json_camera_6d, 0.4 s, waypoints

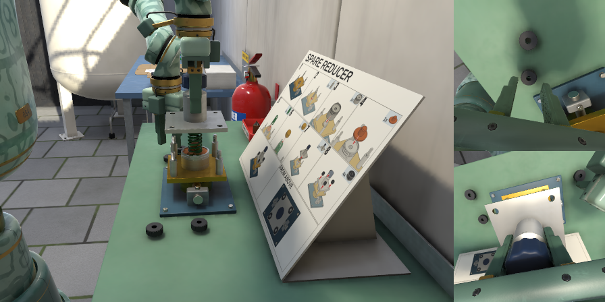R -60 -90 687, -2 93 38, -13 -38 92, 44. L -136 -24 863, -1 92 39, 84 22 -49, 35. Base. Camera 1225, 2 -92 -38
{"right": {"position": [-0.060, -0.090, 0.687], "rotation": [-0.992, 0.029, -0.125, -0.127, -0.378, 0.917], "gripper": 0.044}, "left": {"position": [-0.136, -0.024, 0.863], "rotation": [0.539, -0.318, 0.780, 0.842, 0.218, -0.493], "gripper": 0.035}, "base": [0.000, 0.000, 0.000]}

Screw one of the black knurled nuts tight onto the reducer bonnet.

{"right": {"position": [-0.061, -0.087, 0.689], "rotation": [-0.991, 0.031, -0.130, -0.132, -0.378, 0.916], "gripper": 0.034}, "left": {"position": [-0.137, -0.008, 0.869], "rotation": [0.626, -0.292, 0.723, 0.779, 0.251, -0.574], "gripper": 0.035}, "base": [0.000, 0.000, 0.000]}
